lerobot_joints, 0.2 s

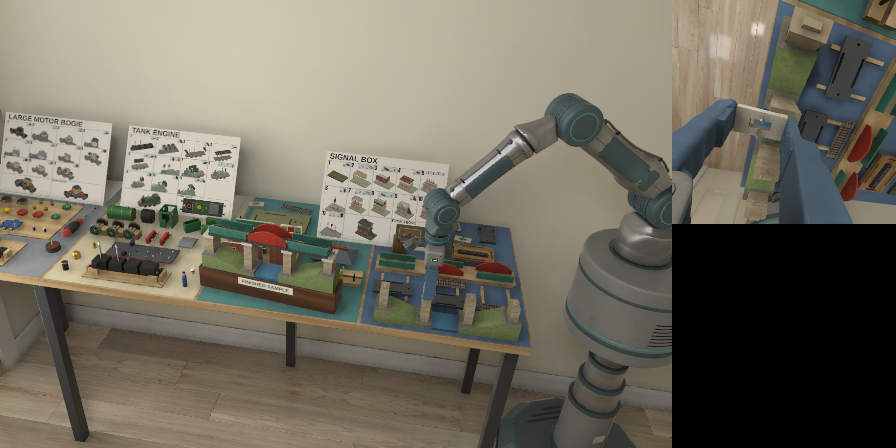R joints -89 48 84 -5 49 -155, 65 626 139, 7 -4 -100, 92 -38 8, 57. Torso joints 248. Base. Camera -1148 1202 1102, 83 -21 -52, -21 -98 5
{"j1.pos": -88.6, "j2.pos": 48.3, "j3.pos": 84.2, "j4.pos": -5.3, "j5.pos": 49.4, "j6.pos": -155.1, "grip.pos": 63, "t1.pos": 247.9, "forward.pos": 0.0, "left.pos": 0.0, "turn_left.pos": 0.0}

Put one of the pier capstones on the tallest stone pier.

{"j1.pos": -88.7, "j2.pos": 48.3, "j3.pos": 84.2, "j4.pos": -5.4, "j5.pos": 49.5, "j6.pos": -155.0, "grip.pos": 52, "t1.pos": 247.9, "forward.pos": 16.6, "left.pos": -9.4, "turn_left.pos": 0.0}
